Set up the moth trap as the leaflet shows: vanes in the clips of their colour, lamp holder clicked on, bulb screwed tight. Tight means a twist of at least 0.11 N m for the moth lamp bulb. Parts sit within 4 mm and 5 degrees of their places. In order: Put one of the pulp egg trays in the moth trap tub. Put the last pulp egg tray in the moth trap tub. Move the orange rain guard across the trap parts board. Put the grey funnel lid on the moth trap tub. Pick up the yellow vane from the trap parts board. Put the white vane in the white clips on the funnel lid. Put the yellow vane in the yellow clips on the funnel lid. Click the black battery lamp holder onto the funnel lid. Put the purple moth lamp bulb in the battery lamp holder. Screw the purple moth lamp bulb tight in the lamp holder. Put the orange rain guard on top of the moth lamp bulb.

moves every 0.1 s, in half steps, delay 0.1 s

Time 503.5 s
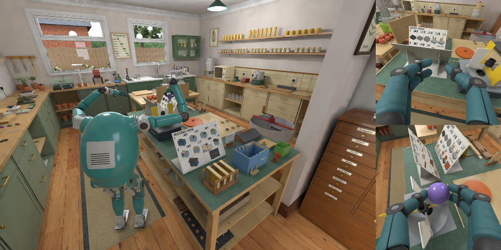C525 R453602618474567569593499536037t500473645i512526646m488527647e493626549 L347604643570536561566499425024t500521646i512480647m488480647e248626592

R422522470498480502500
R445518479499486504500
R471510489499492504500
R492504497500496502500
hold
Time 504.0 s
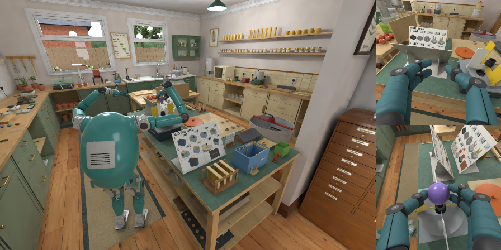C525 R440605613466567566589500546037t500473645i512526646m488527647e493628550 L347604643570536561566499425024t500521646i512480647m488480647e248626592

hold
hold
hold
R500500502
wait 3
R502516500
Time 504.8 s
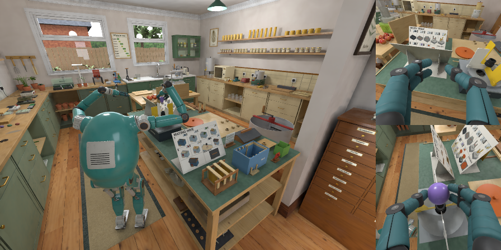C525 R440606613465567566588500547037t500473645i512526646m488527647e493628550 L347604643570536561566499425024t500521646i512480647m488480647e248626592

R502534500498500498500e503528494
R502550500e501538492
R502556498e502552488
R500550498
R500544500
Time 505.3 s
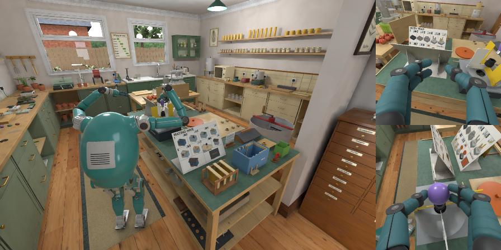C525 R441617613466568565588500547037t500473645i512526646m488527647e493639547 L347604643570536561566499425024t500521646i512480647m488480647e248627592

R500532500
R500528500
R500524500
R500522500
R500518500
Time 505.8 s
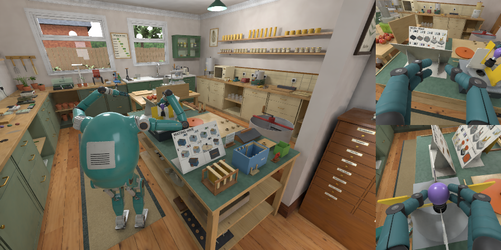C525 R441625613466568565588500547037t500473645i512526646m488527647e493646546 L347604643570536561566499425024t500521646i512480647m488480647e248627592

R500514500
hold
Rt500506499i500496499m500492498
R500502500t500507499i500495499
Rt500508498m500491498
Rt500506498i500496499m500494498
Rt500502500i500499500m500498500
Rt500499500i500501500m500501500
Rt500498500i500502500m500502500
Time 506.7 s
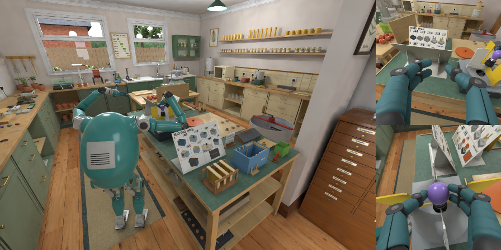C525 R441627613466568565588500547040t500471645i512527646m488528647e493648545 L347604643570536561566499425024t500521646i512480647m488480647e248627592

Rt500497500i500503500m500503500
Rt500497500i500503500m500503500
hold
Ri500502500
R500498500498500500500
R500496502490500496500
R500492502483500491500
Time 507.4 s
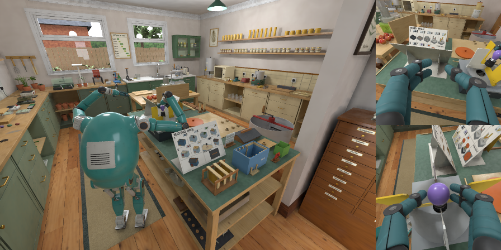C525 R441627613466569564588500547046t500468645i512531646m488531647e493645546 L347604643570536561566499425024t500521646i512480647m488480647e248627592

R497488504476500486500
R497488504470500483500
R497488504468500483500
R497490504470500485500
R497492506468500483500
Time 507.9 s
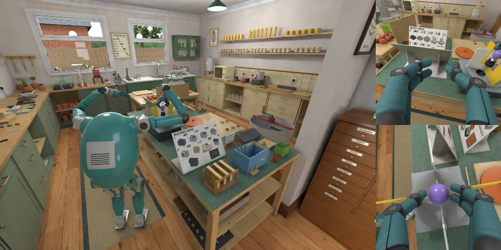C525 R441625613477587544588500547046t500468645i512531646m488531647e493621548 L347604643570536561566499425024t500521646i512480647m488480647e248627592

R497492506468500483500
R497492506470500483500
R497494506470500483500
R497496504468500483500
R497498504470500483500
